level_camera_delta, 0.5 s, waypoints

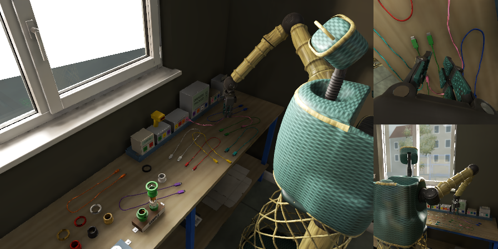R 283 1041 1542, 0 100 0, -8 0 100, 30. Camera 1162, 0 59 81, 100 -1 0

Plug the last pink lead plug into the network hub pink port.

R624531518499458500500
